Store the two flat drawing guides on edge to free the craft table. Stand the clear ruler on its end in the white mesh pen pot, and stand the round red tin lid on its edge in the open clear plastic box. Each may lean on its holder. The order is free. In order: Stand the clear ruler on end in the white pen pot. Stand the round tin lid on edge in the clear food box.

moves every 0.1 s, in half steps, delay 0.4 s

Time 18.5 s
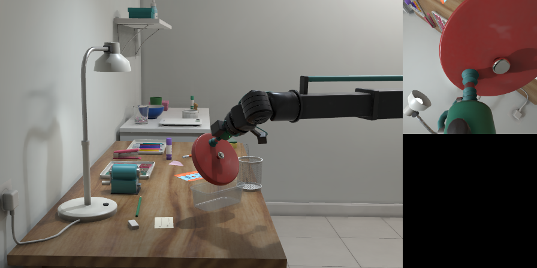C510 R509558560445560559513575436000e559529541

R502510534510500508500
R498512520
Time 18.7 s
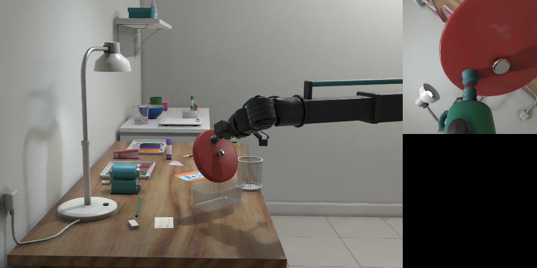C510 R511556566439546565505583445000e562532543

R499508510
hold
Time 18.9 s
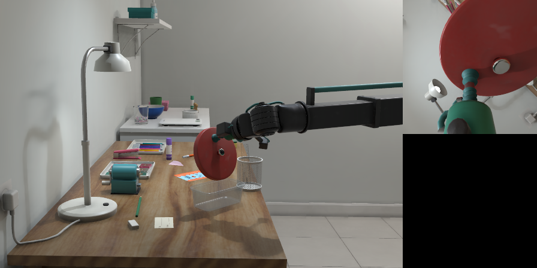C510 R511556571436536568498588452000e565537546

hold
R500500500
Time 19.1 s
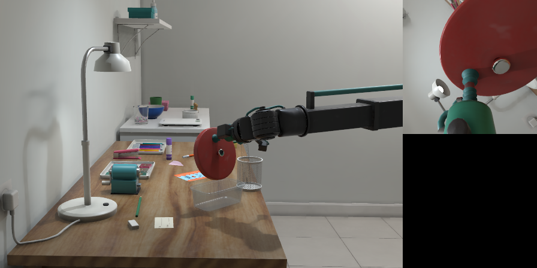C510 R511557574436533569496589454000e566539549

R500502500
R500510500
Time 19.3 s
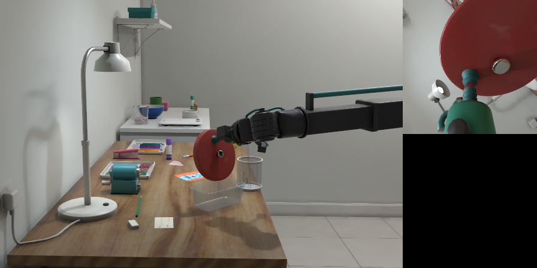C510 R511558575436533569496589454000e566541550

R500522500
R500538500
R500552500
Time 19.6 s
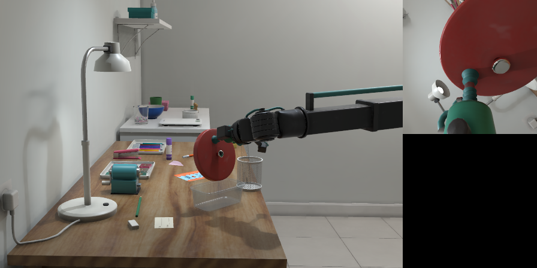C510 R511558575436533569496589454000e566541550

R500552500
R500546500
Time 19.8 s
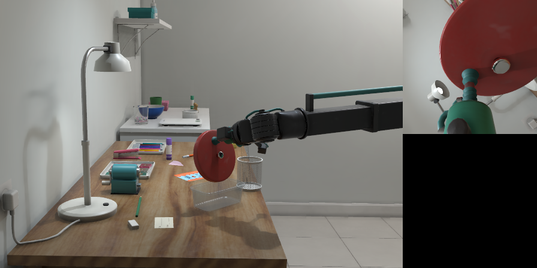C510 R511559575436533569496589454000e566541550

R500538500
R500528500
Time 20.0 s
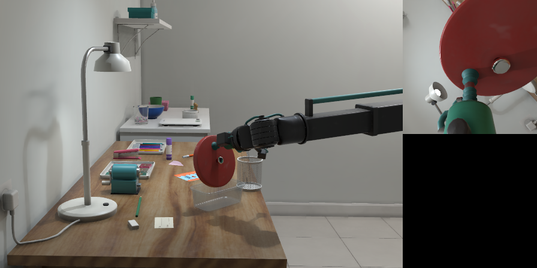C510 R511562575436533569496589454000e566545550

R500520500
R500512500
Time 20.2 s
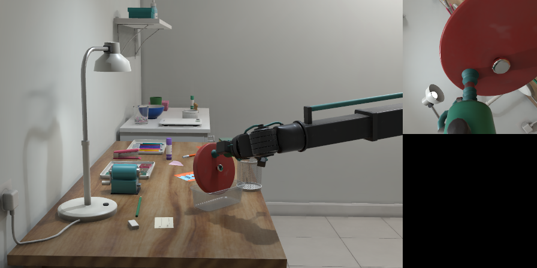C510 R511569575436533569496589454000e566550550

hold
hold
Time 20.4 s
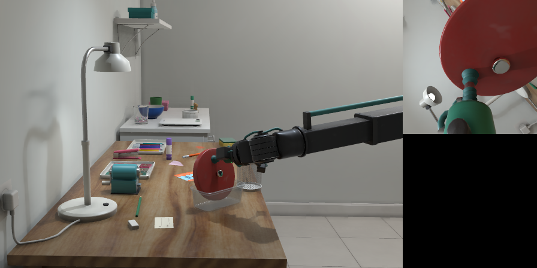C510 R511573575436533569496589454000e566553550

R500504500500500500530
hold
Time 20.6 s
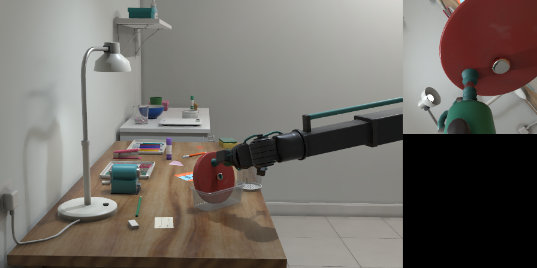C510 R511575575436533569496589454000e566555550

hold
hold
hold
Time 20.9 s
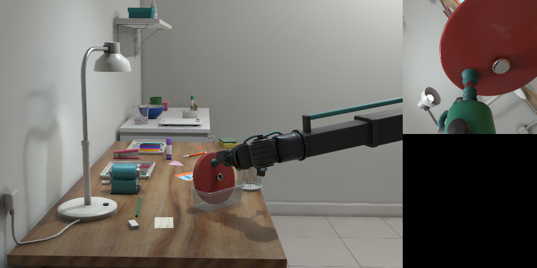C510 R511575575436533569496589454000e566556550

hold
R505494497
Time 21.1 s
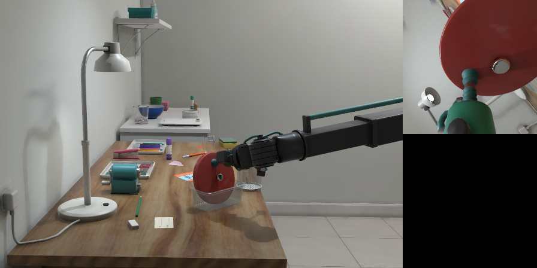C510 R511575575436533569496589454000e566556550

R510490489
R520478479
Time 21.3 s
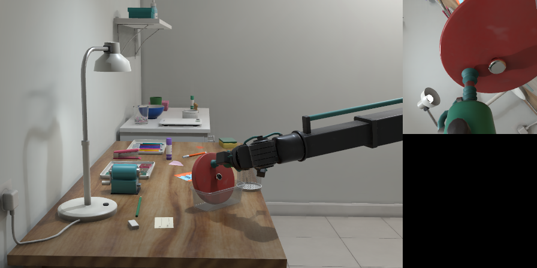C510 R511576575436533569496589454040e566556550

R532466467
R537450461
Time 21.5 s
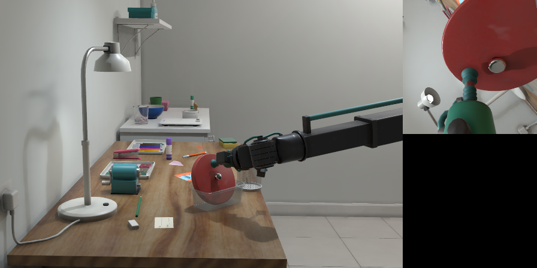C510 R511575575436533569496589454040e566556550

R534438463
R526436470
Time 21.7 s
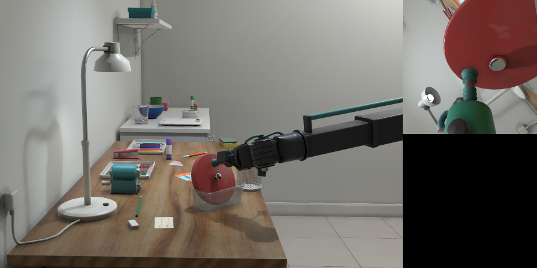C510 R512575574436533569496589454040e567555549

R522444478
R514454485
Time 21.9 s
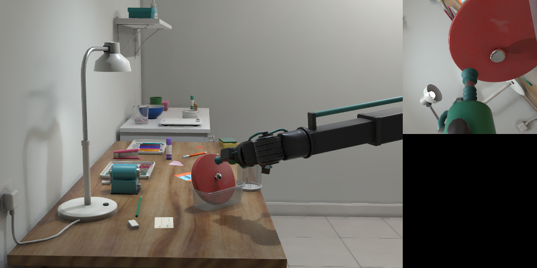C510 R514572572436533569496589454040e569552546

R510470489
R506484494
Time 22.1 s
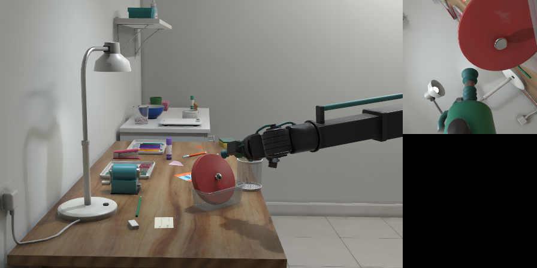C510 R519565567436533569496589454040e573547543

hold
R500498500
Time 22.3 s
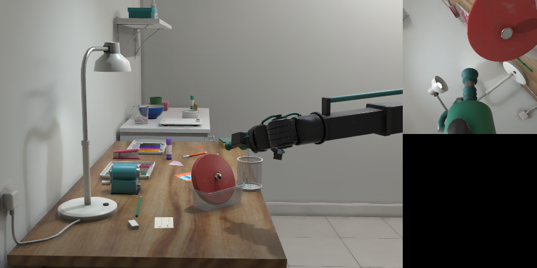C510 R521559564436533569496589454040e575541540

hold
hold
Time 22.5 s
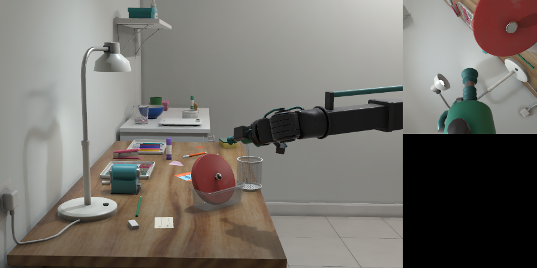C510 R522555563436533569496589454040e576538539

hold
hold
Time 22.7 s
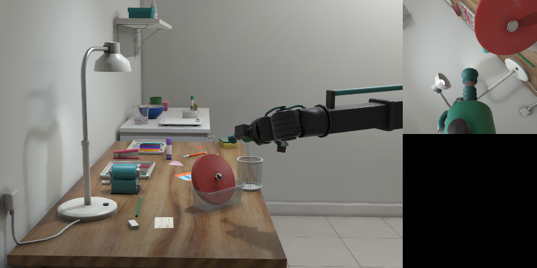C510 R523555563436533569496589454040e577538539

hold
hold
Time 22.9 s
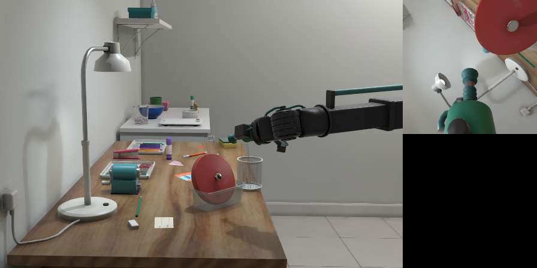C510 R523555563436533569496589454040e577538539

hold
hold
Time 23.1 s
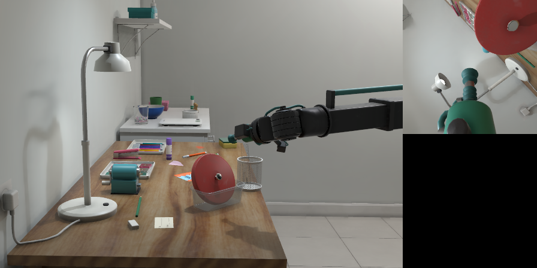C510 R523555563436533569496589454040e577538539

hold
hold
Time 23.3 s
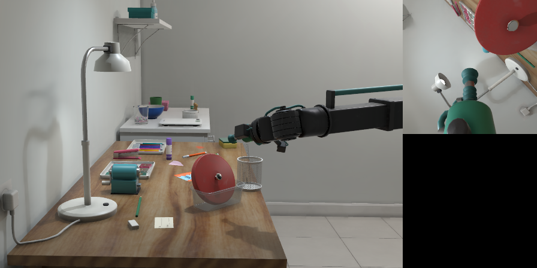C510 R523555563436533569496589454040e577538539

done
